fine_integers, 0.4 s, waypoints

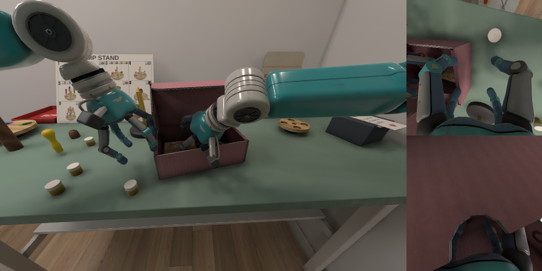R 507 10 897, 56 45 -69, 36 62 70, 49, tips 0 -30 123, 32 0 123, 0 32 123, -32 0 123. L 438 131 925, 7 -29 -95, -85 49 -21, 80, tips 0 47 123, 46 0 123, 0 -47 123, -46 0 123. Base. Head -3 30. Camera 164 -5 1103, 87 -5 -50, -5 -100 0
50712,971,89745,7989,24243,9120,4855,0,-2963,12265,3219,0,12336,0,3233,12313,-3214,0,12300,43773,13106,92529,14860,-26331,4481,8040,0,4674,12298,4646,0,12311,0,-4705,12313,-4587,0,12318,0,0,0,-535,5240

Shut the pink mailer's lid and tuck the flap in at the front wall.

51033,511,89318,8047,24268,9066,5830,0,-3960,12466,3284,0,12328,0,3205,12281,-3197,0,12290,43656,13182,91144,15000,-26503,3890,7931,0,4656,12298,4239,0,12475,0,-4506,12410,-4630,0,12328,0,-3,4,-531,5235
